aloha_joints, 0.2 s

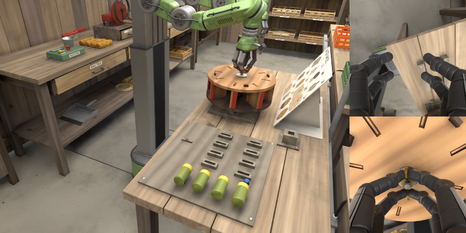R joints 1 -22 80 51 125 143 -117, 472 -195 1001, -4 3 -100, -50 -87 0, 0, tips 18 -9 144, 18 6 143, -18 7 143, -18 -7 144. L joints 40 -14 79 42 123 149 -120, 399 443 1007, -4 -13 -99, 94 -34 0, 50, tips 18 33 147, 18 -33 147, -18 -33 146, -18 33 147. Torso joints 818. Base. Camera 685 -1319 1414, -37 77 -52, 90 44 1
[0.702, -0.247, 1.383, 0.729, 2.151, 2.605, -2.087, 0.39, 0.018, 0.033, 0.147, 0.018, -0.033, 0.147, -0.018, -0.033, 0.146, -0.018, 0.033, 0.147, 0.012, -0.383, 1.393, 0.884, 2.181, 2.504, -2.042, 0.00, 0.018, -0.009, 0.144, 0.018, 0.006, 0.143, -0.018, 0.007, 0.143, -0.018, -0.007, 0.144, 0.818, 0.000, 0.000, 0.000]

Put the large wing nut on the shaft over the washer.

[0.702, -0.246, 1.381, 0.729, 2.151, 2.604, -2.086, 0.40, 0.018, 0.033, 0.147, 0.018, -0.033, 0.147, -0.018, -0.032, 0.146, -0.018, 0.033, 0.147, -0.002, -0.404, 1.357, 0.956, 2.182, 2.469, -1.937, 0.00, 0.018, -0.009, 0.144, 0.018, 0.006, 0.143, -0.018, 0.007, 0.144, -0.018, -0.008, 0.144, 0.818, 0.000, 0.000, 0.000]
